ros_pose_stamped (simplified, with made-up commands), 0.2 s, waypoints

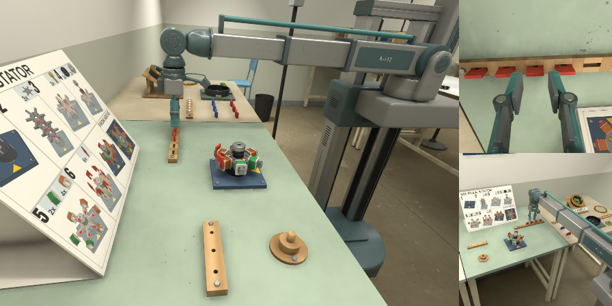R 123 -843 914, 0 0 -100, 100 -1 0, 31. Camera 885 -799 1204, -87 16 -47, 14 99 7
pose: {position: {x: 0.1231, y: -0.8425, z: 0.9138}, orientation: {x: 0.709, y: 0.705, z: -0.001, w: 0.001}}
gripper: {position: 0.0309}

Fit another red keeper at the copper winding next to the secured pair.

pose: {position: {x: 0.1222, y: -0.8434, z: 0.8947}, orientation: {x: 0.706, y: 0.708, z: -0.001, w: 0.001}}
